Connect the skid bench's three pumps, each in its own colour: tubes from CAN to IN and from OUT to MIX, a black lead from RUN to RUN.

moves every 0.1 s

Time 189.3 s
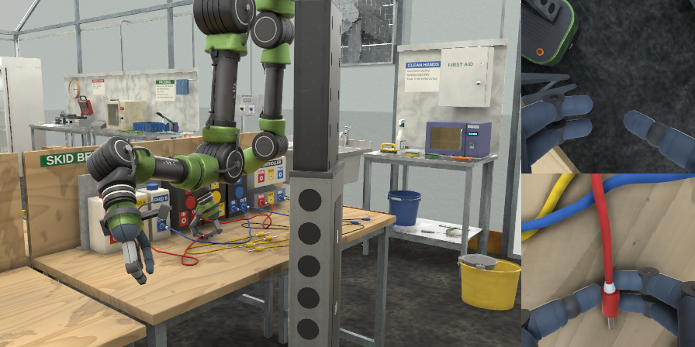C509 R446635706485599504404484521008t500488628i512511630m488514630e508541673 L443584473526597503513500401027t500523630i512478631m488479631e473541560

hold
hold
R501494501
R501486501500498500500
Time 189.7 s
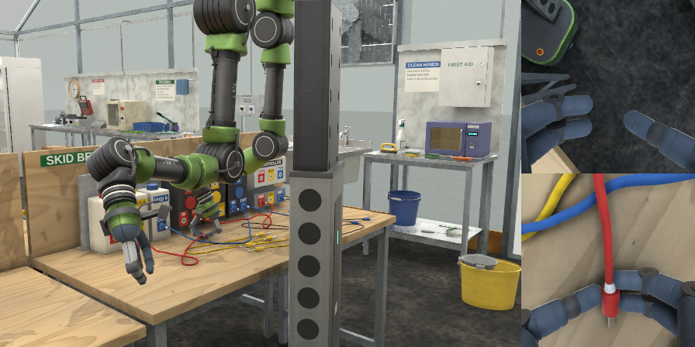C509 R446634706485599504404484521008t500488628i512511630m488514630e508541673 L443584473526597503513500401027t500523630i512478631m488479631e473541560

R501478501502490498500
R501473500503479496500
R502474499505471495500
R502476499506468495500
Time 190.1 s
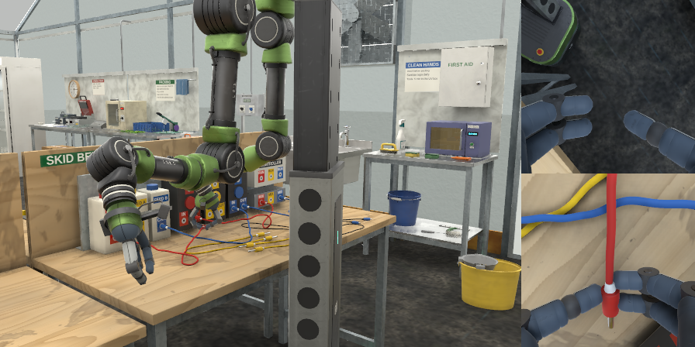C509 R446625706488599505401488495008t500488628i512511630m488514630e511542672 L443584473526597503513500401027t500523630i512478631m488479631e473541560

R503479498507468496500
R503481498507468497500
R503485499507468497500
R501490502508467498500
